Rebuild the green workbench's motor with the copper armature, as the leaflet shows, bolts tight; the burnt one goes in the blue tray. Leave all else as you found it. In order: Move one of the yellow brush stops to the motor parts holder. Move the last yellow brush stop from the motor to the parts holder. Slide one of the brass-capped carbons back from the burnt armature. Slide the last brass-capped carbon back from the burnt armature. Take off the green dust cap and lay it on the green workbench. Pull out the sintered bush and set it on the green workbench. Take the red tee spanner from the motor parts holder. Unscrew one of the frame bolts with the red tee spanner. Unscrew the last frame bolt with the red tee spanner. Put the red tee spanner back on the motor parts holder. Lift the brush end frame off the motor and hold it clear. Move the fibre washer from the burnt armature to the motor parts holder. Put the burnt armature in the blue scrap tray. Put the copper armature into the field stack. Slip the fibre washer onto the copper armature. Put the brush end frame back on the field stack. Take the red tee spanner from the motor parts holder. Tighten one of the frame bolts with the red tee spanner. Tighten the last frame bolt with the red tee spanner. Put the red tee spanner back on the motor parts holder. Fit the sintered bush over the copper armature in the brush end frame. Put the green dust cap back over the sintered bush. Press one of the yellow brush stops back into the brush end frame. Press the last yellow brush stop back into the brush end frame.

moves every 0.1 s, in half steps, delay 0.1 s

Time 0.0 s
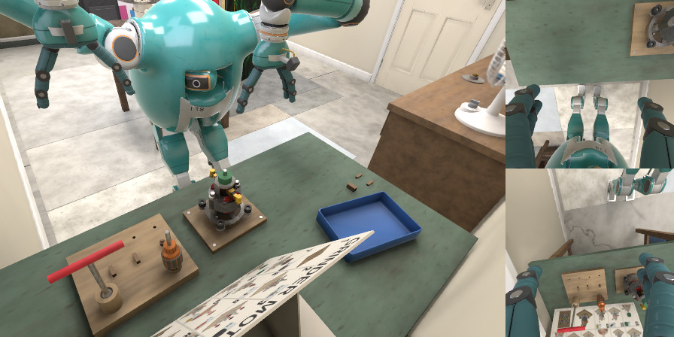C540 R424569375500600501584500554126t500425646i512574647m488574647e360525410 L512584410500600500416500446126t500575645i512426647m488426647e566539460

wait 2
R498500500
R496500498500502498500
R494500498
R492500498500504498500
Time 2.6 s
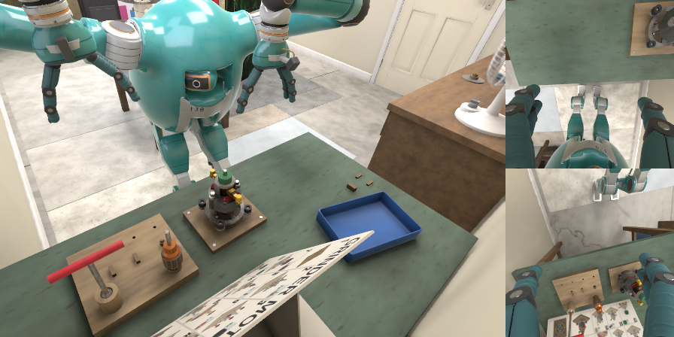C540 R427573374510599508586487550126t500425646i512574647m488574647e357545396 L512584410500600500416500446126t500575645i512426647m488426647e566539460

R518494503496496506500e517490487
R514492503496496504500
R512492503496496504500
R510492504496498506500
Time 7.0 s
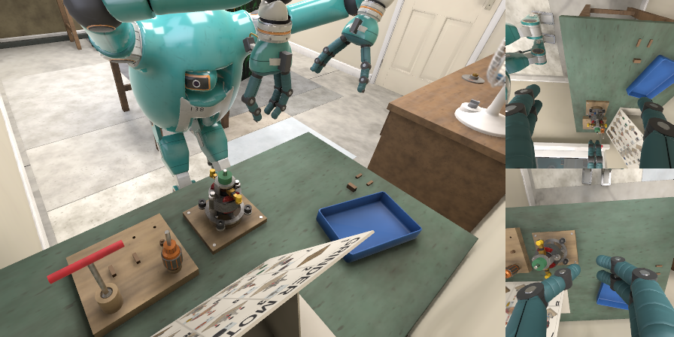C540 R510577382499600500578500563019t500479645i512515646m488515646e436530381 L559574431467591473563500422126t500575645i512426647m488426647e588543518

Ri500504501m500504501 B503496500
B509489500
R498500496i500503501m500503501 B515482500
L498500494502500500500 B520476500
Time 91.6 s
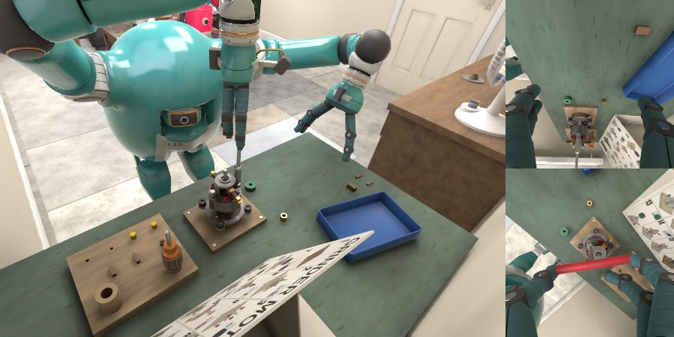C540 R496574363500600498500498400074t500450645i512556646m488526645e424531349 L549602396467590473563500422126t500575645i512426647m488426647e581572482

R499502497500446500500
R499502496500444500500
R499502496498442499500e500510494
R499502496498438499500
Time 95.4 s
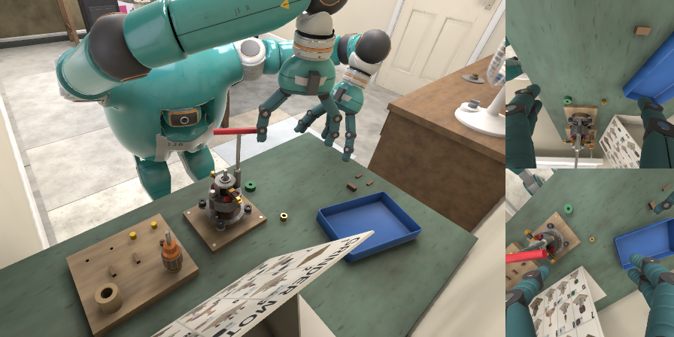C540 R523575359500600501600500507106t500437645i512561646m488561647e452541359 L549602396467590473563500422126t500575645i512426647m488426647e581572482

hold
R500496519500514500500
R495494539500530500500
R476496553500542500500e470480490
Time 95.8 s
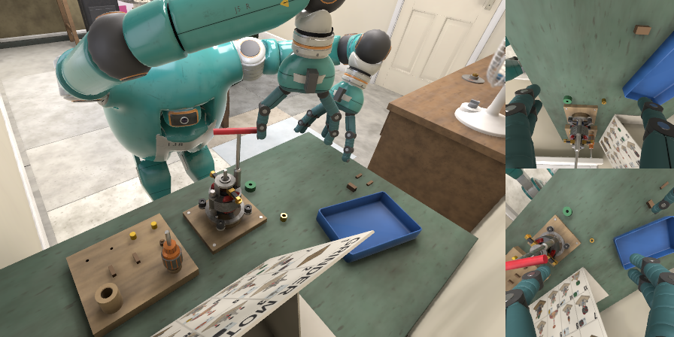C540 R523575361500600500600500500106t500437645i512561646m488561647e452541359 L549602396467590473563500422126t500575645i512426647m488426647e581572482

R449498552500552500500
R413500521502556501500
R391500478503556499500
R397502429502556501500e393496447
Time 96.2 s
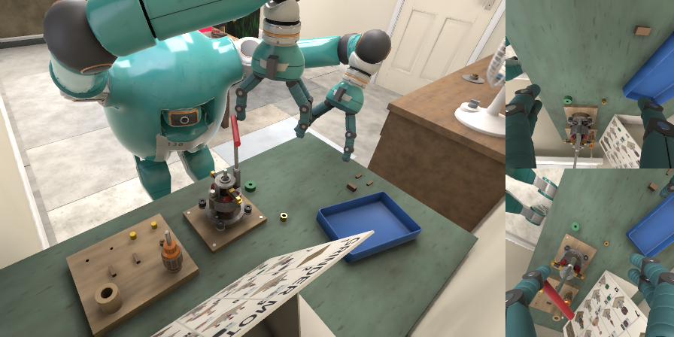C540 R509574368500600500593499462106t500438645i512561646m488561647e441537354 L549602396467590473563500422126t500575645i512426647m488426647e581572482

R421502395502556501500e416504461
R465500378502556501500e459510478
R509500381502556501500e511508498
R550500414501554503500
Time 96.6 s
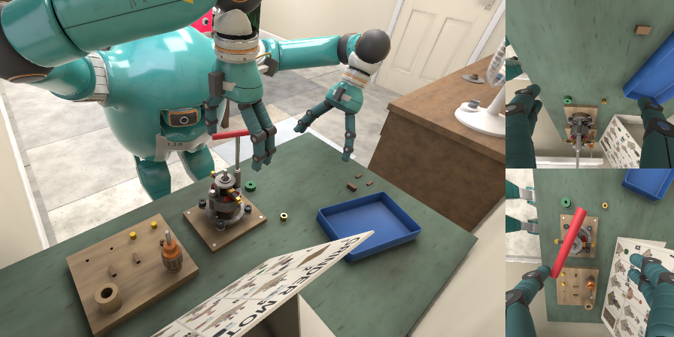C540 R496574345501600500568500427106t500438645i512561646m488561647e424537345 L548602396467590473563500422126t500575645i512426647m488426647e581572482

R575500454499554502500
R573500508497554501500t500501501
R554500554498556499500
R512498584498556499500
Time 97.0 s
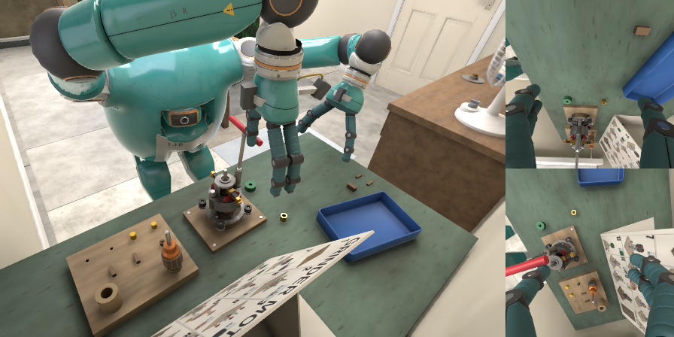C540 R510575340500600501533501406106t500438646i512561646m488561647e438539351 L549602396467591473563500422126t500575645i512426647m488426647e581572482

R467498597500554500500e451466496
R417498582501554498500t500499499e407462481
R382500555501556498500e381470472
R370500509502556501500e372486472
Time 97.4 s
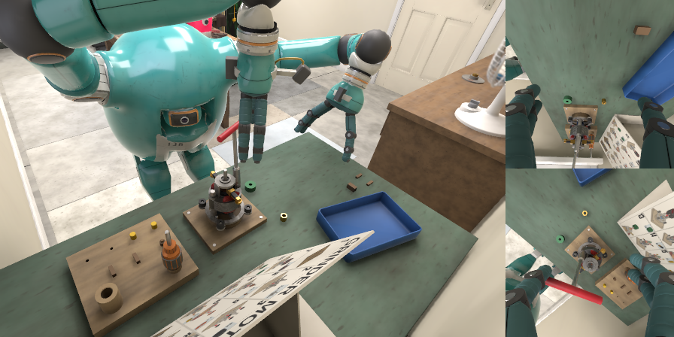C540 R499575358501600499492499400105t500439646i512561646m488561647e430532350 L549602396467590473563500422126t500575645i512426647m488426647e581572482

R379500465504556501500e379500478
R414502431504556501500e410510484
R455500413502556501500
R508500420501556503500
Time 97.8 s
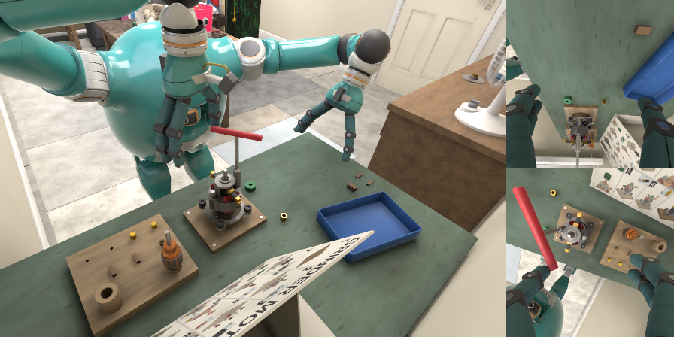C540 R477574349501600500451501413106t500437645i512561646m488561647e405531345 L548602396467590473563500422126t500575645i512426647m488426647e581572482

R550500445501554503500
R576500494499554502500
R583500543498556499500e575478528
R560498590498556499500e552468534
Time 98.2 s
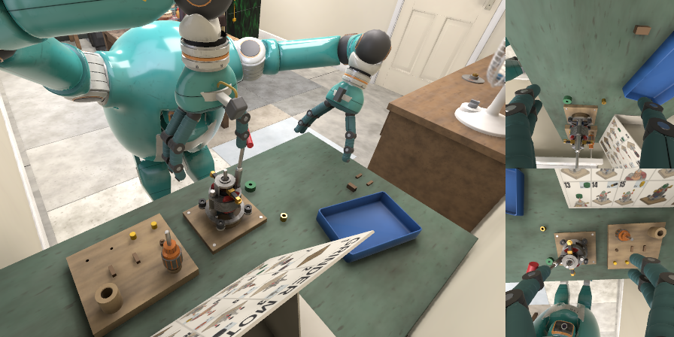C540 R489575342500600501419500441106t500438645i512561646m488561647e413532346 L549602396467591473563500422126t500575645i512426647m488426647e581572482

R529496620500552500500e522456541
R496498604501542498500e489432558
R483500556501524498500t500500501e478444547
Re487478521
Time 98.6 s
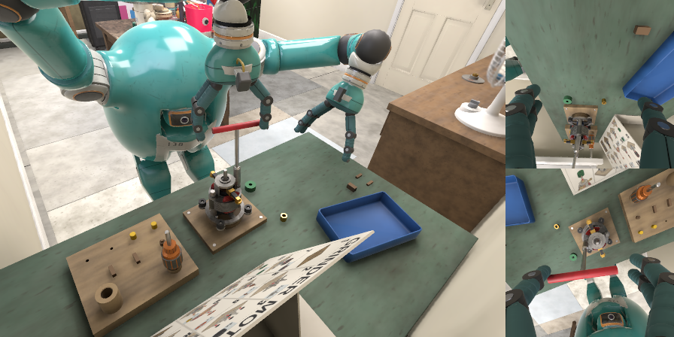C540 R493574363500600499404500472106t500438645i512561646m488561647e419521356 L549602396467590473563500422126t500575645i512426647m488426647e581572482

hold
hold
hold
Rt500500499
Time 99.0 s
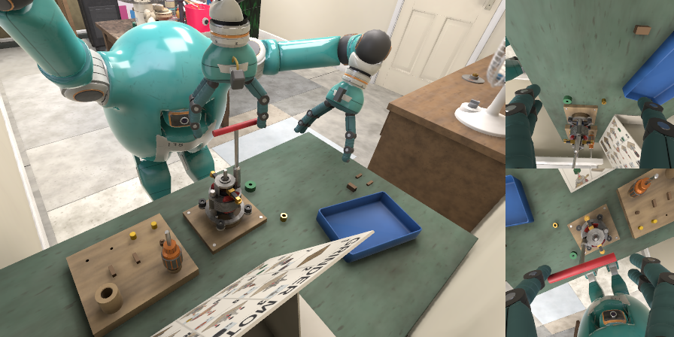C540 R493574364500600500404500473106t500438646i512561646m488561647e417518359 L549602396467590473563500422126t500575645i512426647m488426647e581572482

R501500498
R504502489
R505502479e509514486
R506502475499500502500e510518482
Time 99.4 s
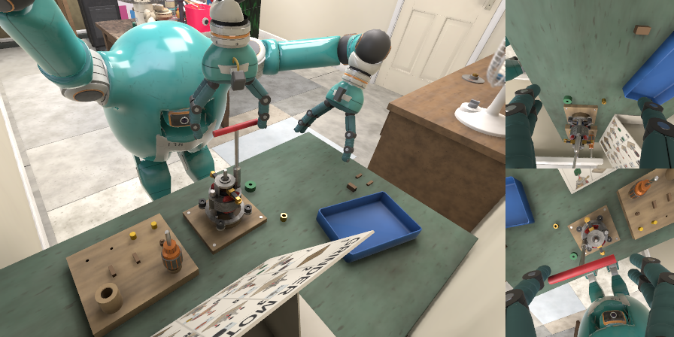C540 R493574362501600500404501473106t500438645i512561646m488561647e417519358 L549602396467590473563500422126t500575645i512426647m488426647e581572482

R505502480e507516485
R495500509500494500500e498512487
R480496535500486500500e485508489
R455496546500480500500
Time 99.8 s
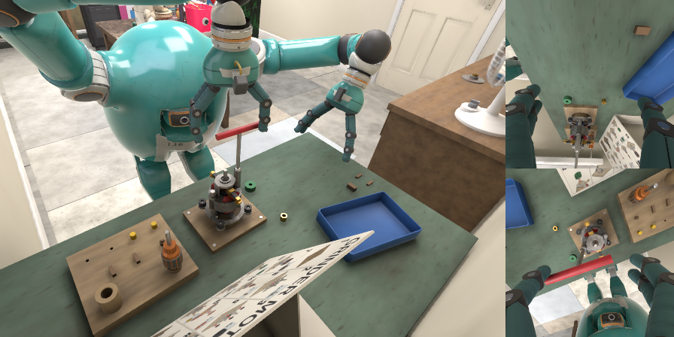C540 R493574361500600500405500470106t500438645i512561646m488561647e418522355 L549602396467590473563500422126t500575645i512426647m488426647e581572482

R433500541500476500500e444508483
R418500506500474500500e427522471
R416500461502474501500t500500501
R440500421502476501500t500501501
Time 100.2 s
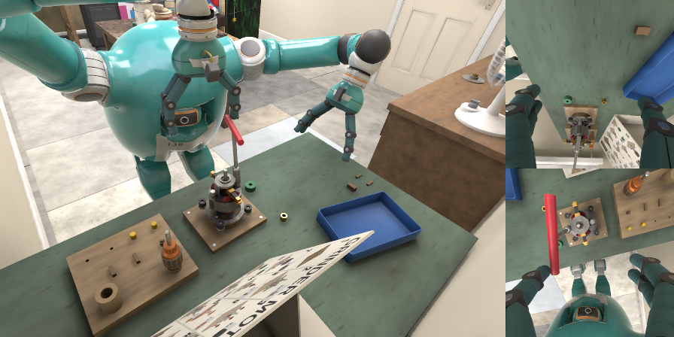C540 R478574365500600500412500453106t500437645i512561646m488561647e407525351 L549602396467590473563500422126t500575645i512426647m488426647e581572482

R475500399499476502500
R520502397499474502500
R558502410499474502500
R589500442497476501500e592504502
